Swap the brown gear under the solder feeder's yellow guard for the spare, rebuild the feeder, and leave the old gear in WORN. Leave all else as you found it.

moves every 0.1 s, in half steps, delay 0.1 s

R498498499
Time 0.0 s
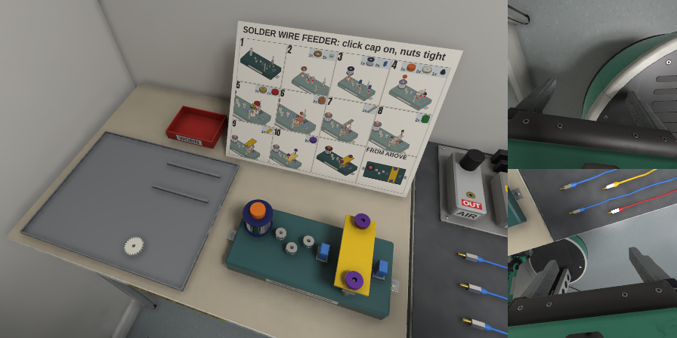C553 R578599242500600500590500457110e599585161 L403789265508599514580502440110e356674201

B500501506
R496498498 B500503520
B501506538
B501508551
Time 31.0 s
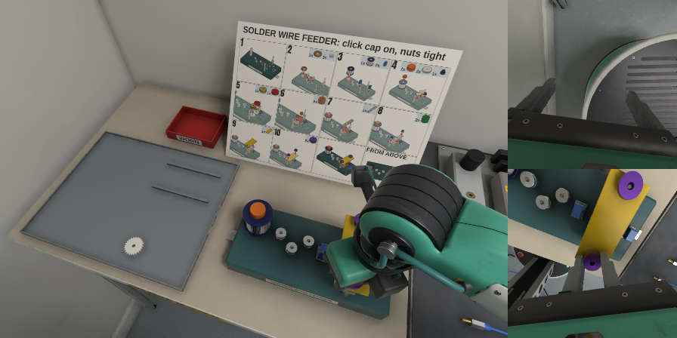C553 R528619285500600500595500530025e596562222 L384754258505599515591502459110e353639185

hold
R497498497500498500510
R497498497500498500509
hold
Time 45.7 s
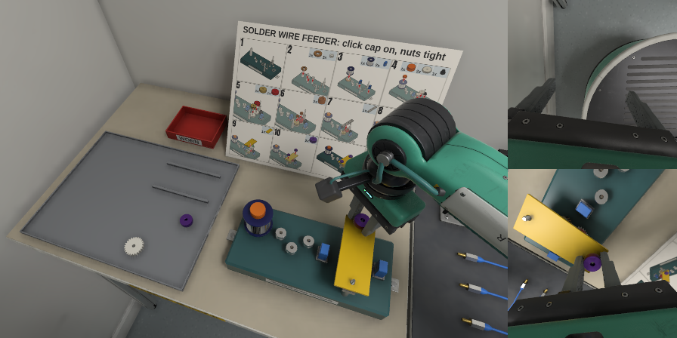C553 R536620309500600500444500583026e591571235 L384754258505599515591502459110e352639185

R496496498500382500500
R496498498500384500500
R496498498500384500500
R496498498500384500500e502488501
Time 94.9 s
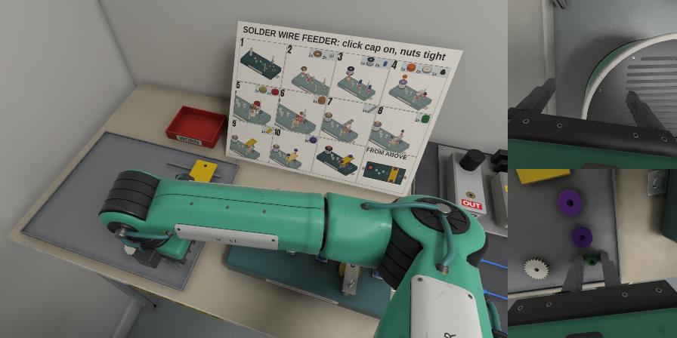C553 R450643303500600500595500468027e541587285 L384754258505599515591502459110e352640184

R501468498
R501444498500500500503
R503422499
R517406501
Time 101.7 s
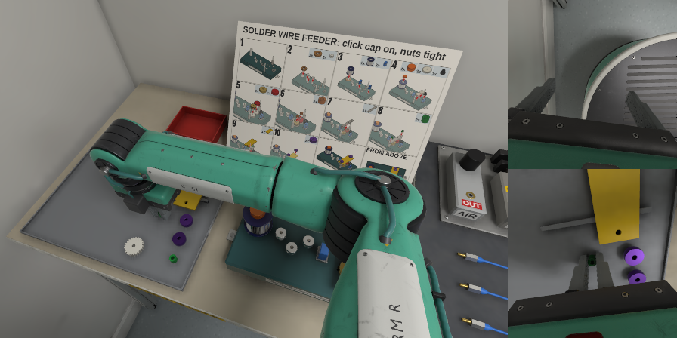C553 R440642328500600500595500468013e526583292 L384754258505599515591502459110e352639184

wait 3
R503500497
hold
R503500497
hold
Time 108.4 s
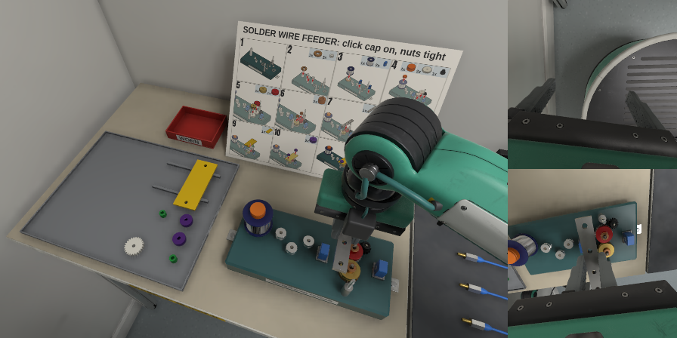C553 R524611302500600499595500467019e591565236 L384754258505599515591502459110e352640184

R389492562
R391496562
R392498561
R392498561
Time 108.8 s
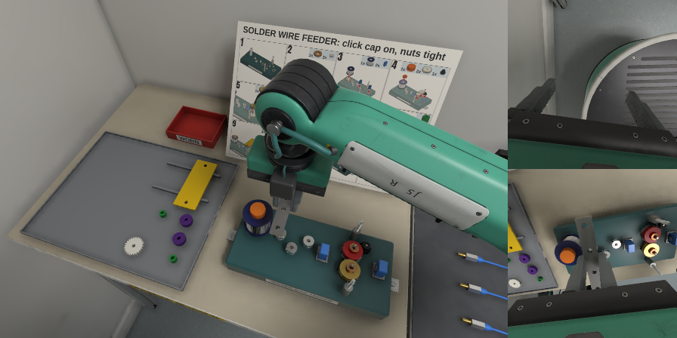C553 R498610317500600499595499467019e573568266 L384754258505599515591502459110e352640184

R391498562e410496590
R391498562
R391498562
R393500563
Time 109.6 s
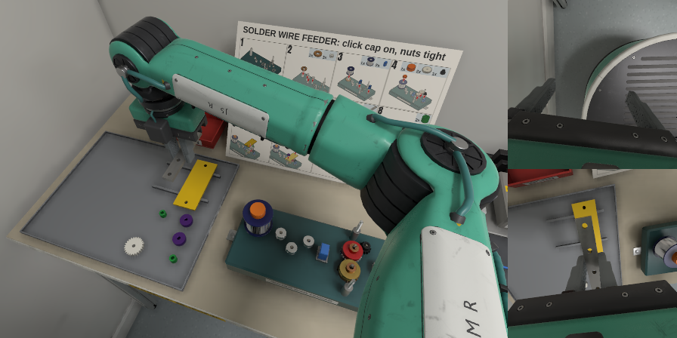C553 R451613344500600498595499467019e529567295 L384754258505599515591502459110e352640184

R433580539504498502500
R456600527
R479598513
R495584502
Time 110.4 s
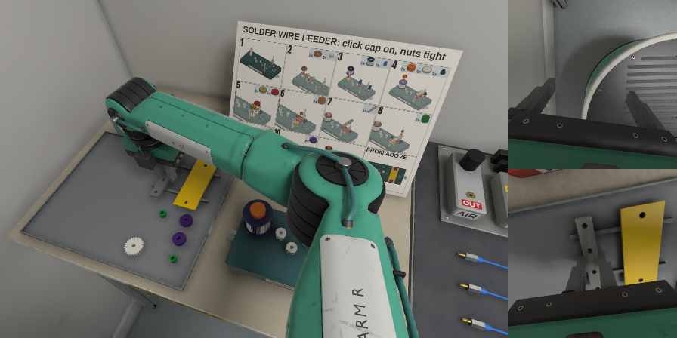C553 R439642351500600500595500468019e514579296 L384754258505599515591502459110e352640184

hold
hold
R501498498
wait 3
R501498498500500500516
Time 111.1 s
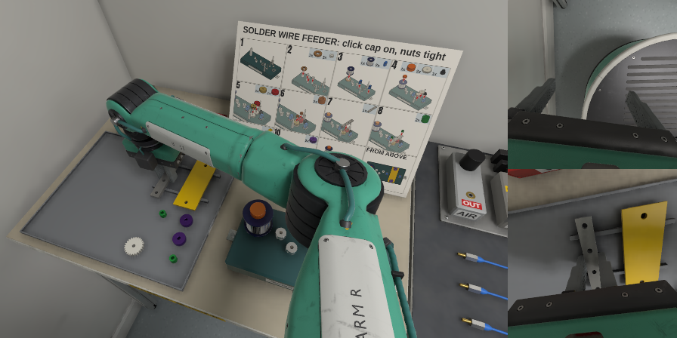C553 R439642351500600500595500468019e514579296 L384754258505599515591502459110e352640184

hold
hold
hold
R503492497
R503478497
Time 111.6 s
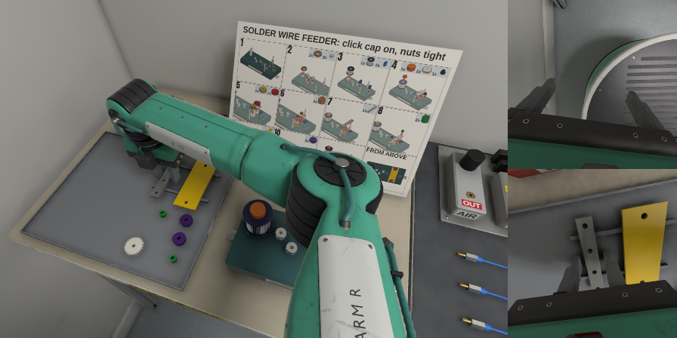C553 R439642351500600499595500468035e514579296 L384754258505599515591502459110e352640184

R503454497500500500497
R506424496
R515402489
R537392474
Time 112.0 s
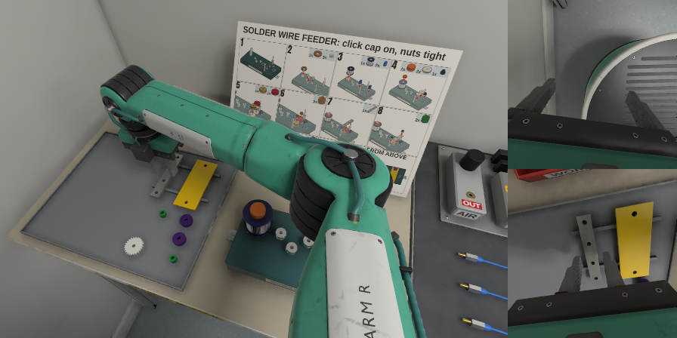C553 R440629351500600500595500468032e518572297 L384754258505599515591502459110e352640184

R561400458500502500500
R587428443
R602458433
R612480426
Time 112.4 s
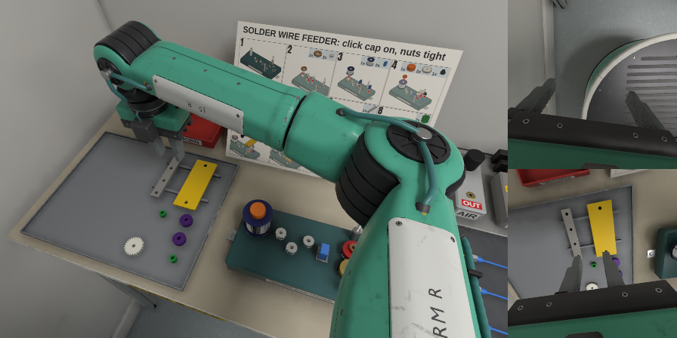C553 R455611342500600500595500468032e537565292 L384754258505599515591502459110e352640184

R614494425e616510436
R615500423e614512426
R613500424e605510421
R613500424e602502413
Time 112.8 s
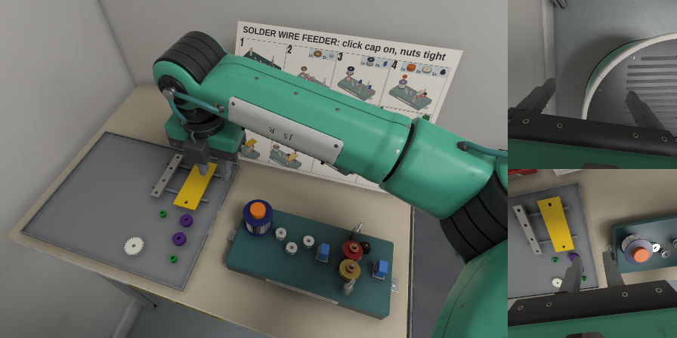C553 R479610326500600501595501468032e562566277 L384754258505599515591502459110e352639184

R613500424
R612500426
R610502425
R610506425
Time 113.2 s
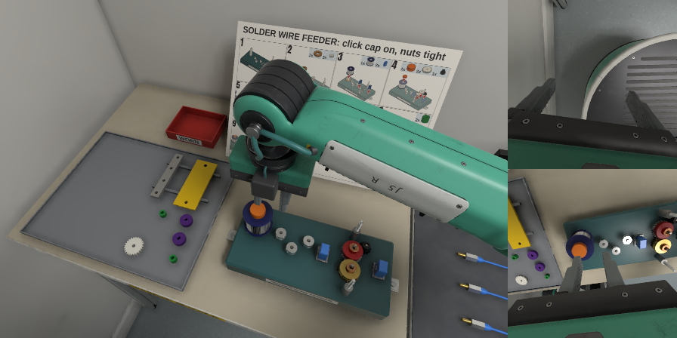C553 R503610311500600501595500468032e582565255 L384754258505599515591502459110e352640184

R609514427
R601532432
R581548443
R547552466
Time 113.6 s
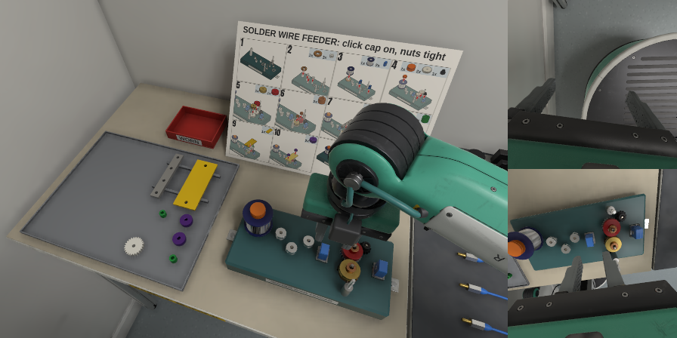C553 R526615296500600500595501468032e594565229 L384754258505599515591502459110e352640184

R519542486
R503522497
hold
hold
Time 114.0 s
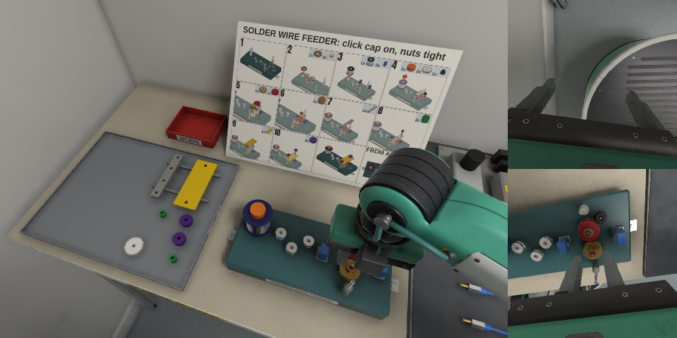C553 R530623293500600500595500468032e594567226 L384754258505599515591502459110e352640184

R497510497
R499522497
R498528499
R498524499
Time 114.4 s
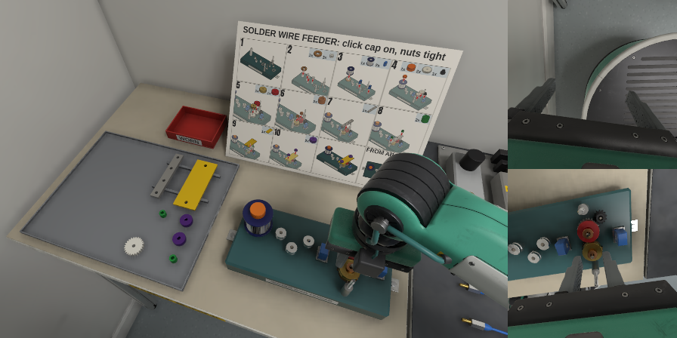C553 R531626293500600500595500468032e594568225 L384754258505599515591502459110e352640184

R496514498
hold
hold
R499498497500500500468
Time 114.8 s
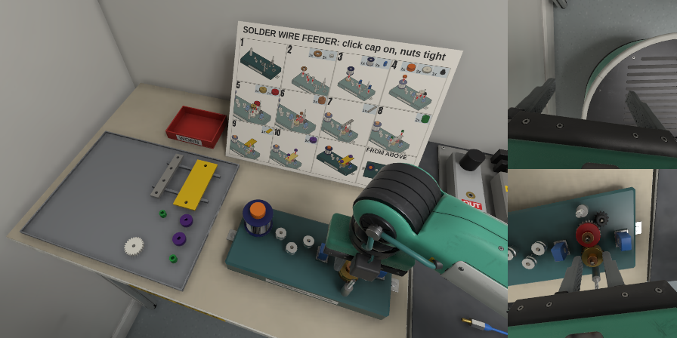C553 R530629293500600500595500468032e594569226 L384754258505599515591502459110e352640184

hold
hold
hold
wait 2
R498490499
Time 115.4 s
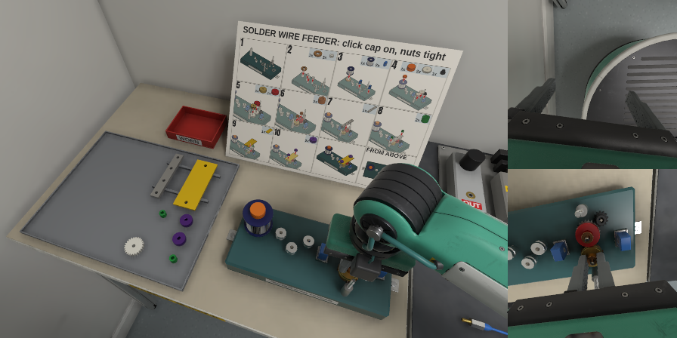C553 R531629293500600500595500468015e594569225 L384754258505599515591502459110e352640184

R498480499
R498468499
R494460500e502480505
R477442508
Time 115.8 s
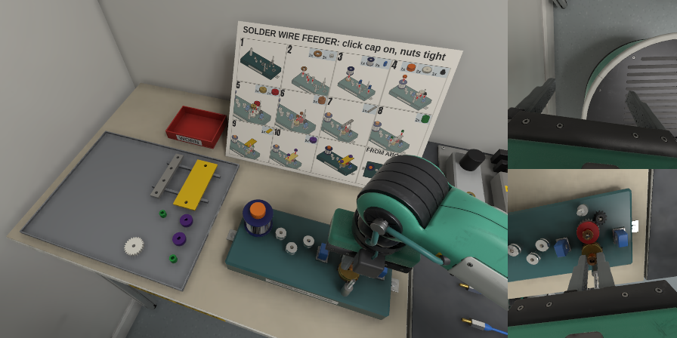C553 R530623293500600500595500468015e594566226 L384754258505599515591502459110e352640184

R454428517
R420438529
R392460539
R378480546
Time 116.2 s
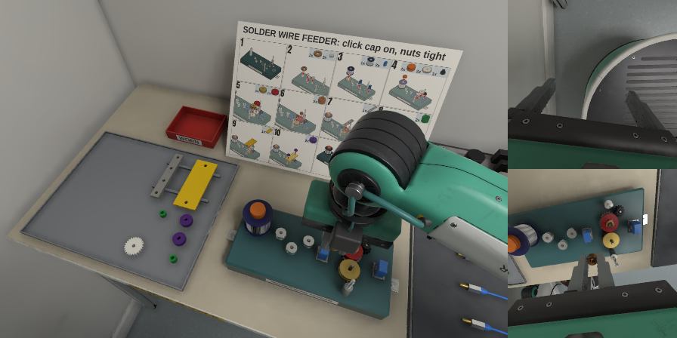C553 R515611299500600500595500468015e588565243 L384754258505599515591502459110e352640184

R374492547
R377498545e419506615
R377498544
R375498543
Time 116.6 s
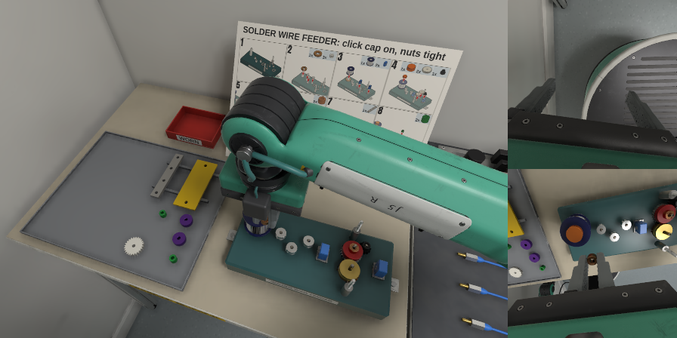C553 R488610309500600499595499468015e570567269 L384754258505599515591502459110e352639184

R375500545
R376498547
R378498546
R379500544
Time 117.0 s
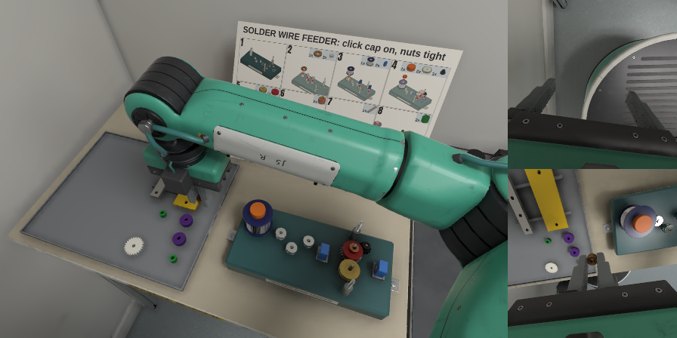C553 R461610319501600499595499468015e547567287 L384754258505599515591502459110e352639184

R379508544
R384526542
R392550539
R420580531
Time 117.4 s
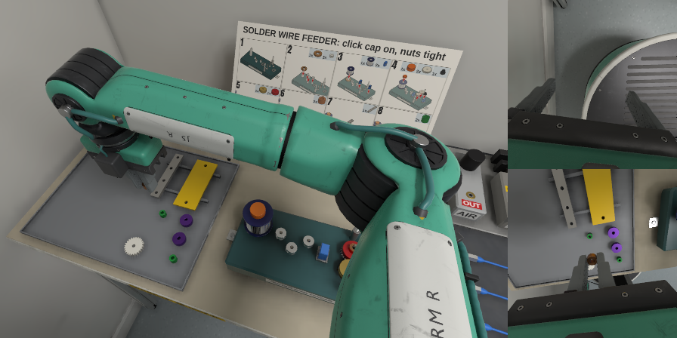C553 R436616328501600499595499468015e522569297 L384754258505599515591502459110e352639184

R446602520
R475604509
R494590504
R502562501
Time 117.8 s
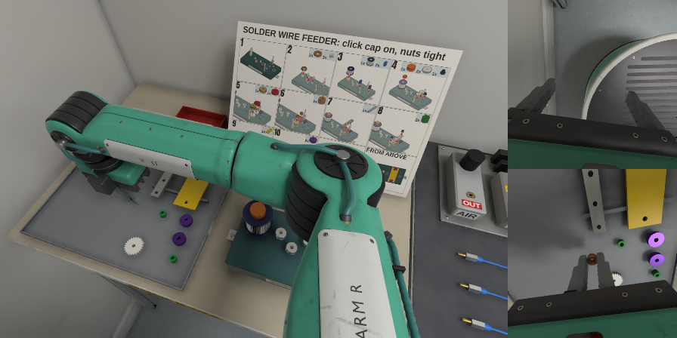C553 R428637332500600499595499467015e513579296 L384754258505599515591502459110e352639184

R503536497
R503520497
R503512497
R503504499
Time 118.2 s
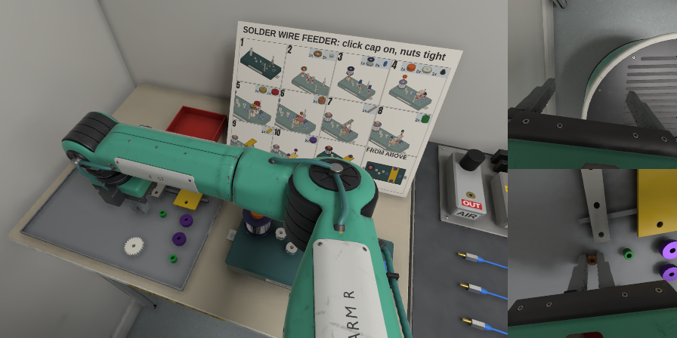C553 R428642331500600500595500468015e513581296 L384754258505599515591502459110e352639184

hold
hold
R501498498
hold
hold
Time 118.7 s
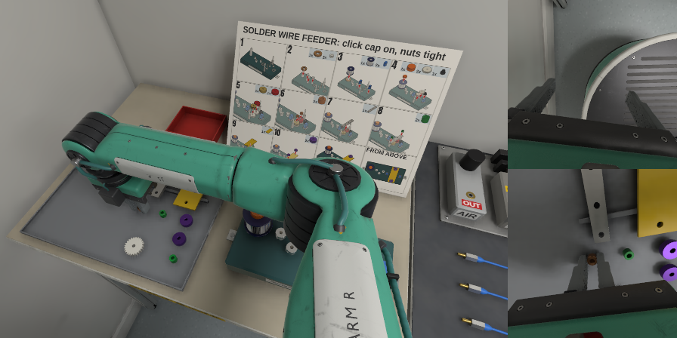C553 R428642332500600499595500468015e513581296 L384754258505599515591502459110e352640184

hold
R501498498500500500514
hold
hold
hold
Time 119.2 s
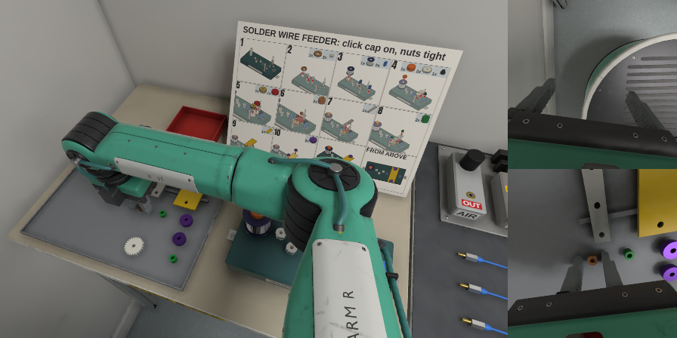C553 R428642332500600499595500468029e513581296 L384754258505599515591502459110e352639184

R503492499
R503474499
R503452497502500501519
R506428496
R516408494
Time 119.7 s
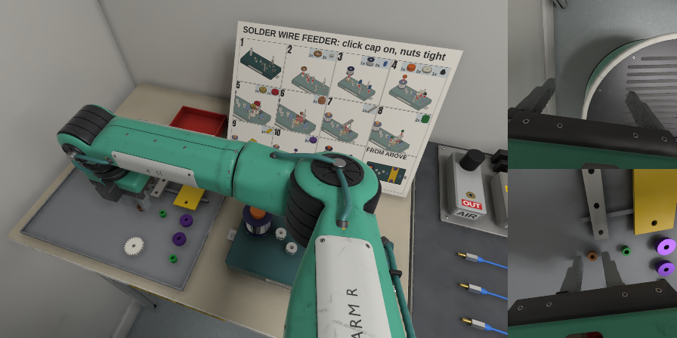C553 R428635331500600500595500468047e515577297 L384754258505599515591502459110e352639184

R532398485
R555404478
R581424467
R601450460
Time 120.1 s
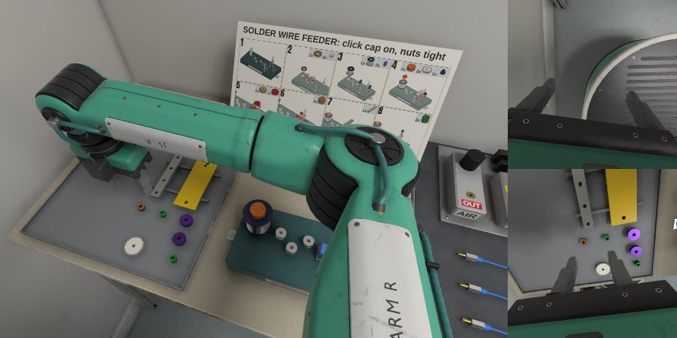C553 R437615328500600501595500468048e527567296 L384754258505599515591502459110e352639184

R612474456498500499500e606496460
R615490455e605504451
R615498453e605506442
R616500451
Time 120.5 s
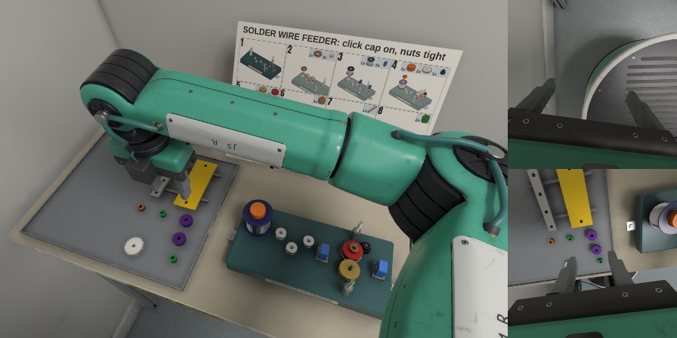C553 R457610321500600500595500468048e544566289 L384754258505599515591502459110e352640184

R616500451
R615500453
R617500454
R615500455
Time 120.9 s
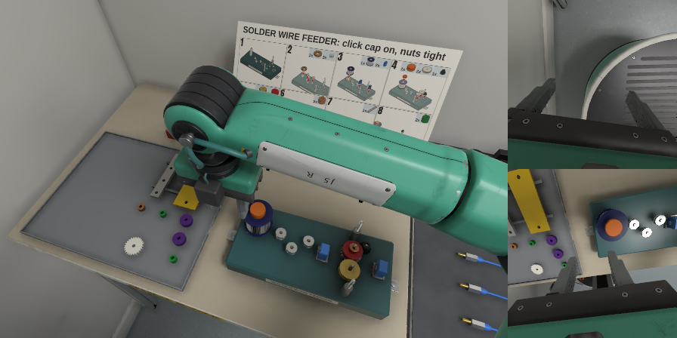C553 R485610310500600501595500468048e571566268 L384754258505599515591502459110e352640184

R615500455
R613502454
R613506452
R606516456
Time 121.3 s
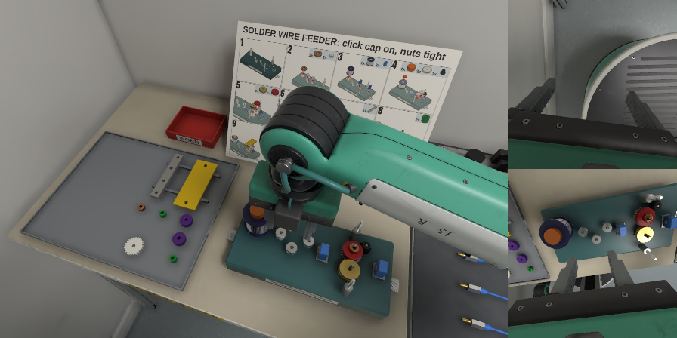C553 R510610300500600500595501468048e588565244 L384754258505599515591502459110e352640184

R597534461
R576548469
R543548481
R517538492
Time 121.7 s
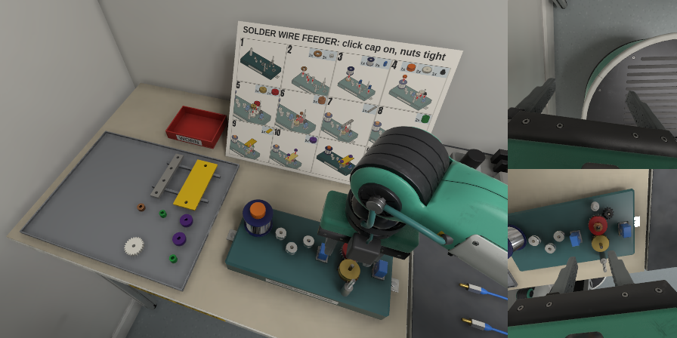C553 R529618293499600500595501468048e594566226 L384754258505599515591502459110e352640184

R503520497
R498504499
hold
hold
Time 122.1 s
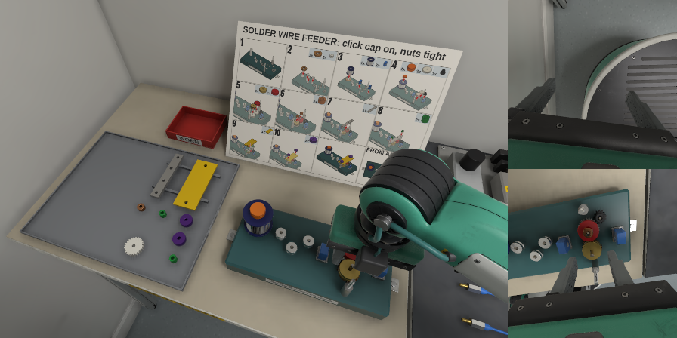C553 R531622293500600500595500468048e594566225 L384754258505599515591502459110e352640184

R496506498
R496516498
R498528499e499502502
R498536499
R498532499
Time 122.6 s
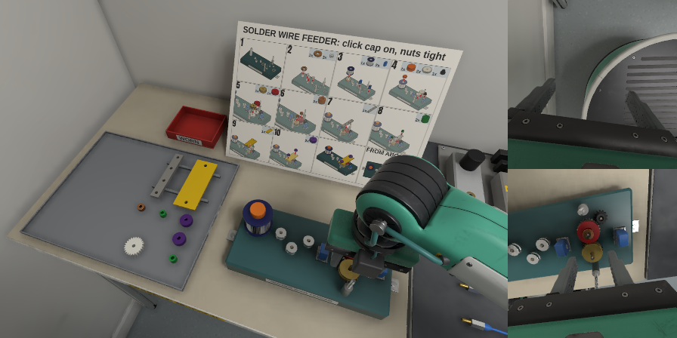C553 R530627293500600500595500468048e594567226 L384754258505599515591502459110e352639184

R498522499
R499508497
hold
hold
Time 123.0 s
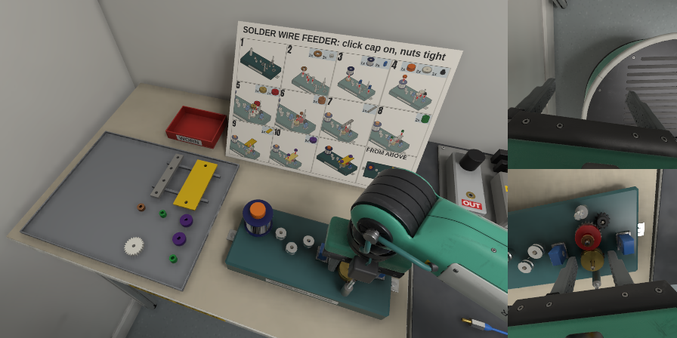C553 R530632293500600500595500468048e594569226 L384754258505599515591502459110e352639184

R498498499500500500460
R498500499500500500460
R498498499500500500463
hold
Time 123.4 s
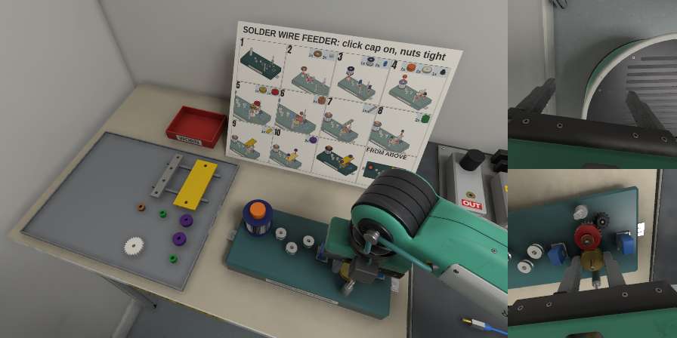C553 R530632293500600500595500468034e594569226 L384754258505599515591502459110e352639184

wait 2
R496484498
R496470498
R498454499
R494444500
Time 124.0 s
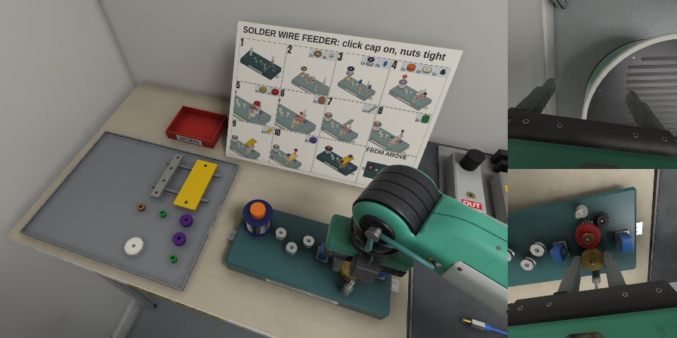C553 R530628293500600500595500468034e594567226 L384754258505599515591502459110e352639184

R476432505
R453426513
R422440521
R392460528
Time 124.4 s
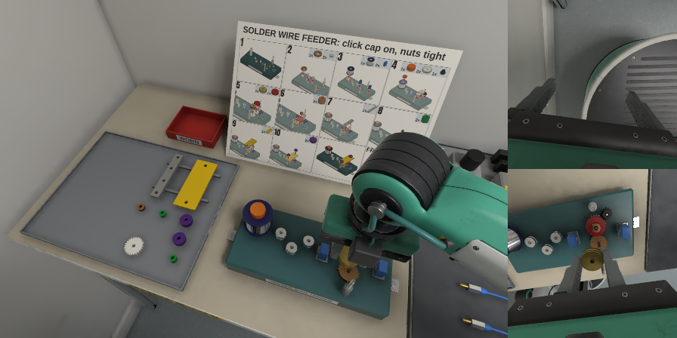C553 R526615294500600500595500468034e593565231 L384754258505599515591502459110e352639184

R376480532e438504626
R373492533e431506621
R373496533e420508616
R374498531e413510609
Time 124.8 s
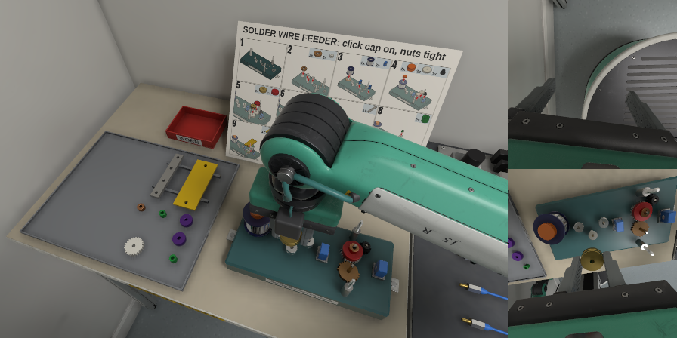C553 R498610302500600499595500468034e576566262 L384754258505599515591502459110e352640184

R376498532e409508598
R376498532
R376498532
R376498532
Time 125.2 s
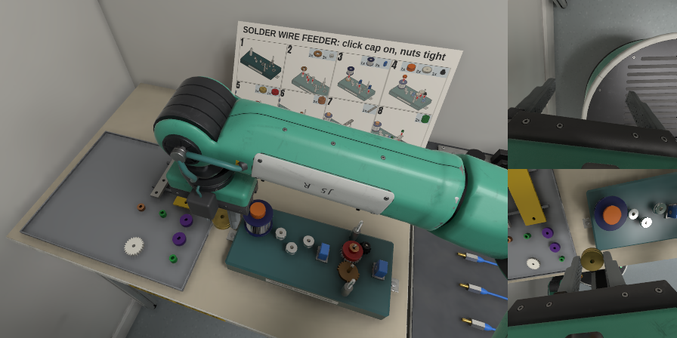C553 R471610309500600499595499468034e554567282 L384754258505599515591502459110e352639184

R378498533
R375500534
R375500534
R378506533
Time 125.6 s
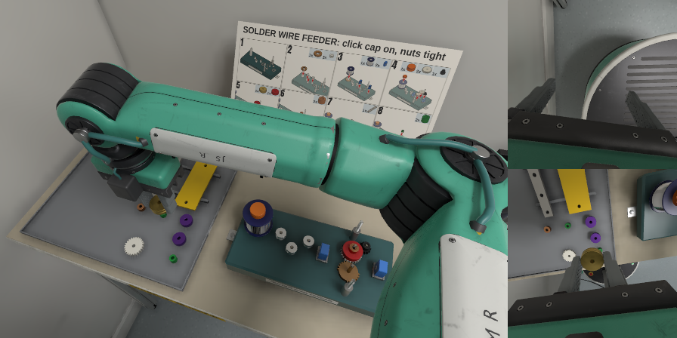C553 R444610317501600499595499468034e529567295 L384754258505599515591502459110e352639184

R385526532
R395550527
R420580520
R446602514
